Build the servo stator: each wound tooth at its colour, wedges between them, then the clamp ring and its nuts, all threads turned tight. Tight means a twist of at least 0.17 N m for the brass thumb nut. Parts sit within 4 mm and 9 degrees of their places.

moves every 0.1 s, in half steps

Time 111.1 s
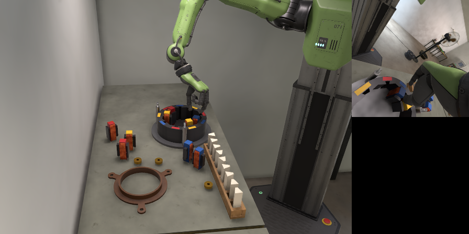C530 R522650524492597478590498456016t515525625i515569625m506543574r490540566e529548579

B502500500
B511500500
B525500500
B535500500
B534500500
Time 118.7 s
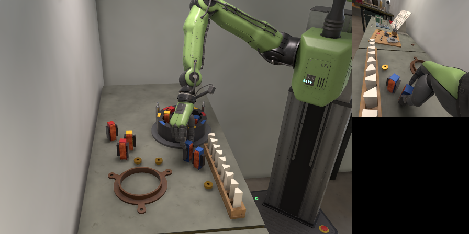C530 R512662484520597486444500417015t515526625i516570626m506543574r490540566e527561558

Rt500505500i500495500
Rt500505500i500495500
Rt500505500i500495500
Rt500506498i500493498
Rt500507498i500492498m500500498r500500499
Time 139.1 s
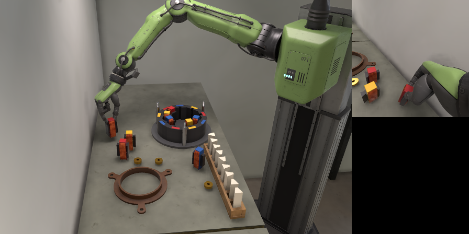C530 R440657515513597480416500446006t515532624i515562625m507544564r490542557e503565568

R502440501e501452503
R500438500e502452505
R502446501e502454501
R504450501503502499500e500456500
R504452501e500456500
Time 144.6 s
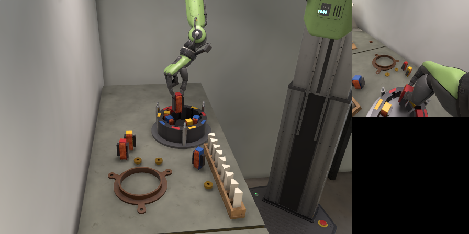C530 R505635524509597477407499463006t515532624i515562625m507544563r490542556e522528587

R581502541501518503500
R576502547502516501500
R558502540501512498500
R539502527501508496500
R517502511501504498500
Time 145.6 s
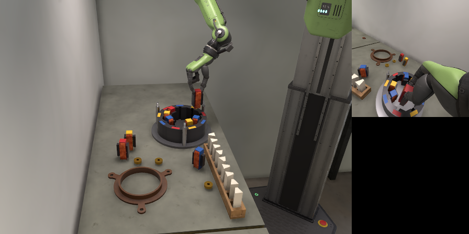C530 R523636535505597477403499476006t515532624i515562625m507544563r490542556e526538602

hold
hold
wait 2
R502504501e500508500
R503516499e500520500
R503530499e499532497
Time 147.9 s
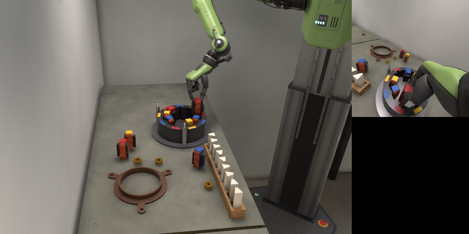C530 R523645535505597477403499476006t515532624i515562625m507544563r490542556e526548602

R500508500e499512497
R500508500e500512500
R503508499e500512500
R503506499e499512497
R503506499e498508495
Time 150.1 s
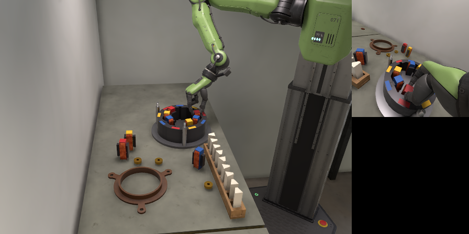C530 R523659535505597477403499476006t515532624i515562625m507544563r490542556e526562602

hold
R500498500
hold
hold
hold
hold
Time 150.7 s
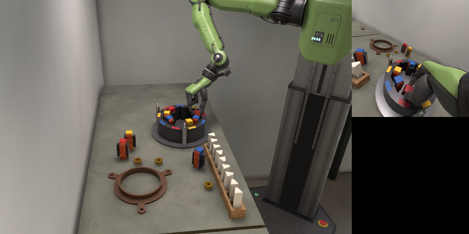C530 R523659535505597477403499476006t515532624i515562625m507544563r490542556e526562602

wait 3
Rt503528488i505472487r500501500
Rt501509498i501491498r500501500
Rt500499500i500501500r500499500
Rt500498500i499502500r500499500
R502500501t501497499i500503499
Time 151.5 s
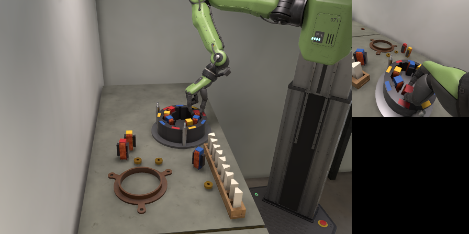C530 R523659535505597477403499476010t515530624i515564626m507544563r490542556e526562602

Rt501495500i500503500m500500501
Rt500495500i500505499m500499505r500499505
Ri500504500m500498507
Ri500502500m499499507r500499505
Rm499500506r500499506
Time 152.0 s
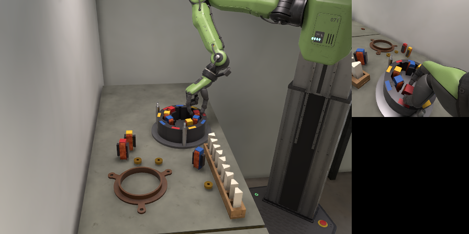C530 R523659535505597477403499476017t515524624i515570625m507543569r490541560e527562602

Ri500499500m499501504
Rt500500501m500500502r500500504
Rm500501502
Rr500500501
hold
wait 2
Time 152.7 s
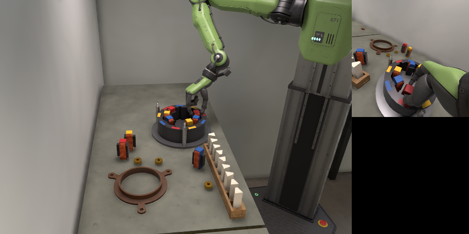C530 R523659535505597477403499476017t515524625i515569625m506544574r490540566e527562602

R500498500t500501499
R500488500e498486495
R500474500e499472497
R500458500e500462500
R500446500e502458505
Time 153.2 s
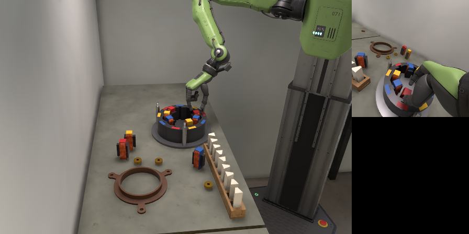C530 R523654535505597477403499476016t515525624i515569625m506544574r490540566e526557602

R500440500e504458508
R499446502e501456503
R499452502e500456500
R497460501e499454497
R499476502e498466495
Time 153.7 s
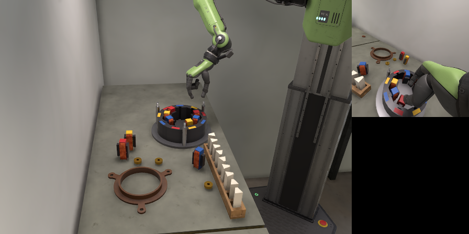C530 R523640535505597477403499476016t515525624i515569625m506544574r490540566e527544602

R499492502
R500500500
hold
hold
B500500501
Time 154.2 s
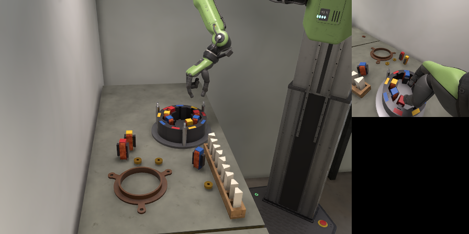C530 R523640535505597477403499476016t515525624i515569625m506544574r490540566e526543602

B500500510
B500500526
B500500544
R500500496 B500500557
B500500564
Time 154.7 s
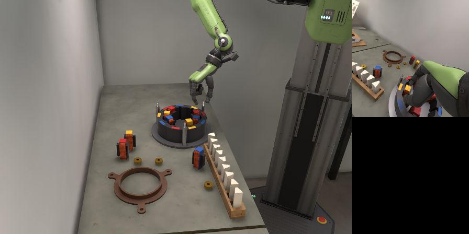C530 R527640517508597477407499463016t515525624i515569625m506544574r490540566e522543587

R501498496 B500500565
B500500561
B500500550
R501500503 B499500534
B500500516
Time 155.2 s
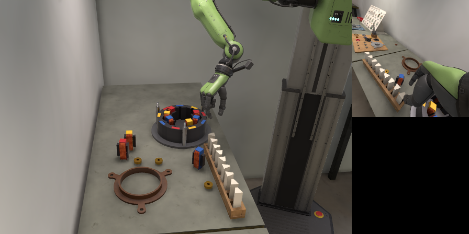C530 R536640496512597480415499447016t515525624i515569625m506544574r490540566e518542560

R499500504 B505500504
B515500498
B528500498
B540500497
B550500497
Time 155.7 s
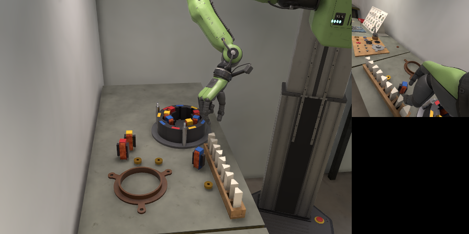C530 R533640483512597479416499446016t515525624i515569625m506544574r490540566e515543550

B558500497
R500500500 B563500498
B565500498
B563500499
B560500500
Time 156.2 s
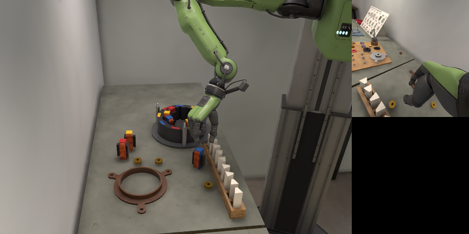C530 R523640451512597480415499447016t515525624i515569625m506544574r490540566e506543519

B554500500
B545500500
B535500500
B523500500
hold
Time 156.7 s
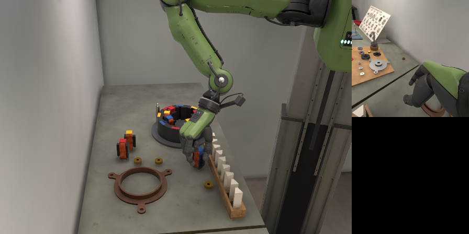C530 R517640432512597480415499447016t515525624i515569625m506544574r490540566e499543498

B501500507
B499500519
B500500525
R500500494 B500500518
hold
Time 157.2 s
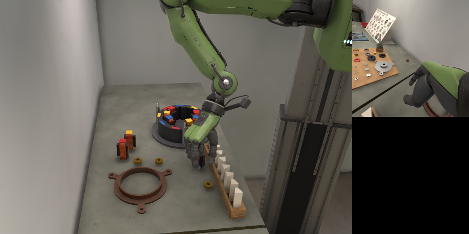C530 R520640427513597480418499443016t515525624i515569625m506544574r490540566e499543491

hold
hold
hold
hold
hold
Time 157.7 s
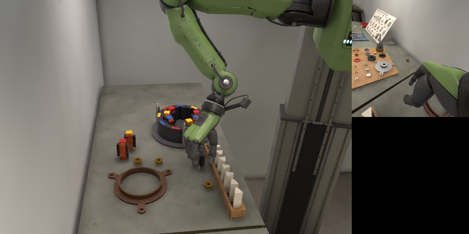C530 R520640427513597480418499443016t515525624i515569625m506544574r490540566e499543491

R500504513500508500500t500495500i500504500
R498506529498518499500
R497508544497528497500
R497510550497534497500
R495512554498536499500
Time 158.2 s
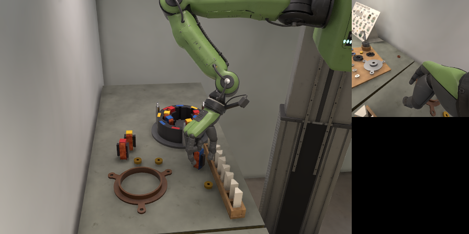C530 R519642435510597476409500459023t515521624i515573625m506544574r490540566e500550501

R496512552498534499500
R498510551498536499500
R498510551498536499500
R499512549501536498500
R500512547501534498500
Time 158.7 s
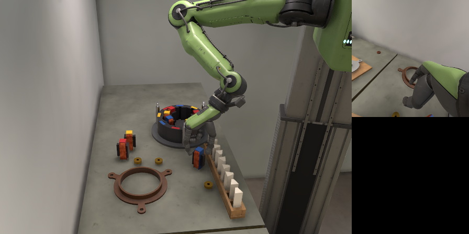C530 R518645450502596473400501494023t515520624i515573625m506544574r490540566e508564519

R500512545501536498500
R501512543500536500500
R504512542501536498500
R506512543501536498500
R506514541503536499500
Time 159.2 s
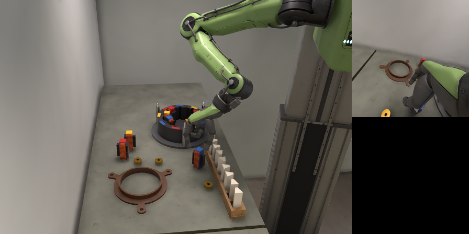C530 R519649461494596473404502528023t515520624i515573625m506544574r490540566e518576530

R506514536503534499500
R508514537502534501500
R508514537502536501500
R508514535504536501500
R512514532504534501500
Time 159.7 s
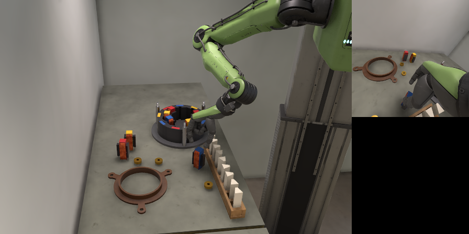C530 R521652471486597479418501557023t515520624i515573625m506544574r490540566e530588535

R511512523502526501500
R508508514502518501500
R504504506
hold
R501500503500500500500
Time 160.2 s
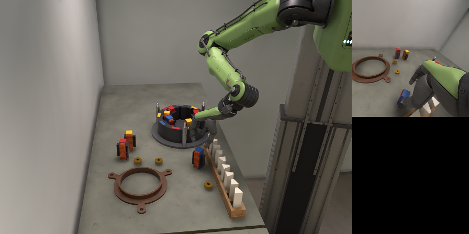C530 R522654474484597482425500566023t515520624i515573625m506544574r490540566e535593536

hold
hold
R501500498
hold
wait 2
R500510500e500510500
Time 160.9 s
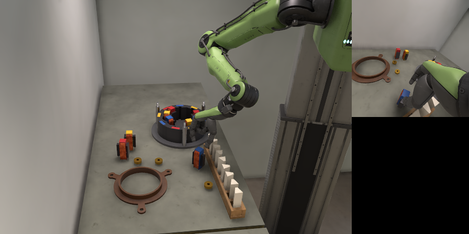C530 R522654474484597482425500566023t515520624i515573625m506544574r490540566e535593536

R500526500e500526500
R500536500e500538500
R500536500e500538500
R502524501e500526500
hold
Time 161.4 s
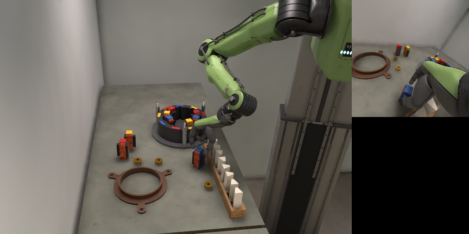C530 R522662474484597482425500566023t515520624i515573625m506544574r490540566e535600536

hold
hold
hold
Rt500502500i500498500
Rt500504500i500496500
hold
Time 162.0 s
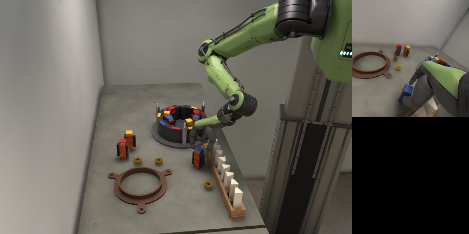C530 R522662474484597482425500566020t515523624i516571625m506544574r490540566e535600536

Ri500496500
Rt500503501i500496500
Ri500496500
Rt500503500i500496500
Rt500505500i500496500
Rt500505500i500496500
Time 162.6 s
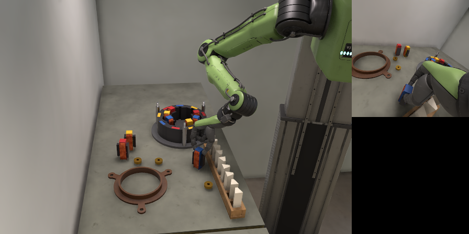C530 R522662474484597482425500566011t515528624i516565625m506544574r490540566e535600536

Ri500496500
Rt499500500i499499500
Rt501514495i502486495m500500499r500500499
Rt503529488i505472487m500500497r500500497
Rt505539480i508462479
Ri507464480m500500497r500500497
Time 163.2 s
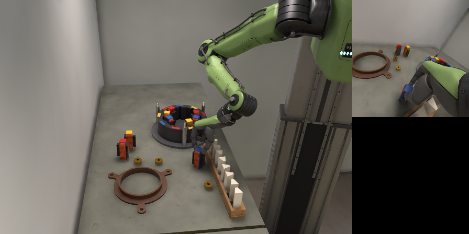C530 R522662474484597482425500566006t515532624i515562625m506544572r490540563e535600536

Rt505538481i508464480m500500497r500500497
Rm500500497
Rm500500497r500500497
hold
R501498498i508463480m500500497r500501497
R501490498e501492498
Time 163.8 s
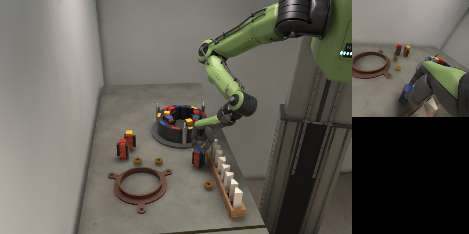C530 R522662474484597482425500566006t515532624i515562625m506544567r490540559e535600536

R500476500e500478500
R500460500m500500497r500501498e500462500
R502446501e496452499
R502438501e494450498
R502446501m500501499r500501499e496452499
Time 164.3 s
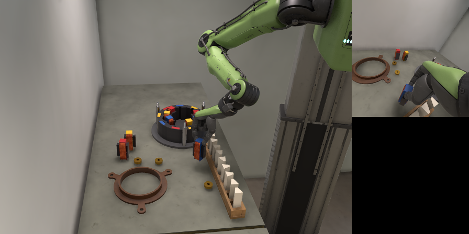C530 R522651474484597482425500566006t515532624i515562625m506544563r490542556e534591536

R500450500e498454499
R499454502e500456500
R500460500e502458501
R500474500e504470501
hold
